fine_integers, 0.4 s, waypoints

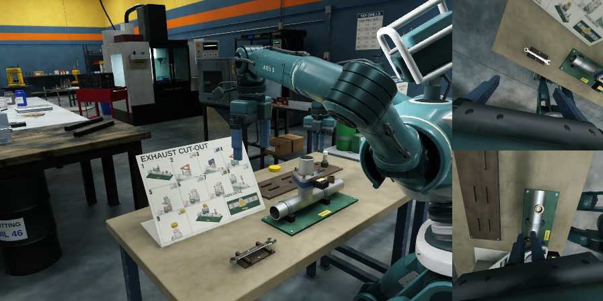R 382 -139 203, 0 -1 -100, -100 -7 0, 12. L 352 371 335, 0 0 -100, 0 -100 0, 110. Base. Camera -59 1002 554, 59 -76 -28, -80 -60 -4
38188,-13917,20308,22896,-21415,124,1243,35170,37051,33548,-31404,-21,-2,11000,0,0,0

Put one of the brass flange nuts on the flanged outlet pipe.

34706,-6444,20197,22362,-21970,43,1011,35168,37049,33541,-31412,-21,-3,11000,-21,22,-4
